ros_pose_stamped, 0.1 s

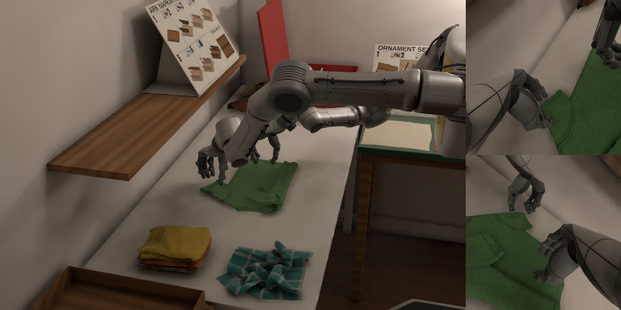R 647 -119 72, 1 0 -100, 100 1 1, 41, tips 14 22 134, 25 79 135, 6 80 136, -11 80 131. L 775 9 60, 2 -2 -100, -81 58 -3, 43, tips 14 -21 134, 24 -80 136, 7 -80 135, -11 -81 132. Base. Camera 240 1415 888, 29 -85 -45, -95 -30 -4
right_pose: {position: {x: 0.6469, y: -0.1195, z: 0.0724}, orientation: {x: 0.703, y: 0.711, z: 0.002, w: 0.004}}
right_gripper: {position: 0.0405}
right_thumb: {thumb_x: 0.0140, thumb_y: 0.0225, thumb_z: 0.1341}
right_index: {index_x: 0.0246, index_y: 0.0789, index_z: 0.1352}
right_middle: {middle_x: 0.0064, middle_y: 0.0796, middle_z: 0.1358}
right_ring: {ring_x: -0.0112, ring_y: 0.0796, ring_z: 0.1314}
left_pose: {position: {x: 0.7754, y: 0.0086, z: 0.0602}, orientation: {x: -0.459, y: 0.889, z: -0.015, w: 0.005}}
left_gripper: {position: 0.0426}
left_thumb: {thumb_x: 0.0137, thumb_y: -0.0212, thumb_z: 0.1343}
left_index: {index_x: 0.0245, index_y: -0.0799, index_z: 0.1357}
left_middle: {middle_x: 0.0066, middle_y: -0.0802, middle_z: 0.1353}
left_ring: {ring_x: -0.0114, ring_y: -0.0806, ring_z: 0.1316}
base: {forward: 0.0000, left: 0.0000, turn_left: 0.000}

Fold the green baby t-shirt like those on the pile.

right_pose: {position: {x: 0.6734, y: -0.1488, z: 0.0693}, orientation: {x: 0.704, y: 0.710, z: 0.009, w: 0.009}}
right_gripper: {position: 0.0407}
right_thumb: {thumb_x: 0.0140, thumb_y: 0.0222, thumb_z: 0.1342}
right_index: {index_x: 0.0244, index_y: 0.0795, index_z: 0.1357}
right_ring: {ring_x: -0.0112, ring_y: 0.0797, ring_z: 0.1313}
left_pose: {position: {x: 0.7855, y: 0.0022, z: 0.0581}, orientation: {x: -0.516, y: 0.857, z: -0.014, w: 0.010}}
left_gripper: {position: 0.0429}
left_thumb: {thumb_x: 0.0138, thumb_y: -0.0210, thumb_z: 0.1343}
left_index: {index_x: 0.0247, index_y: -0.0797, index_z: 0.1360}
left_middle: {middle_x: 0.0066, middle_y: -0.0806, middle_z: 0.1357}
base: {forward: 0.0000, left: 0.0001, turn_left: 0.000}
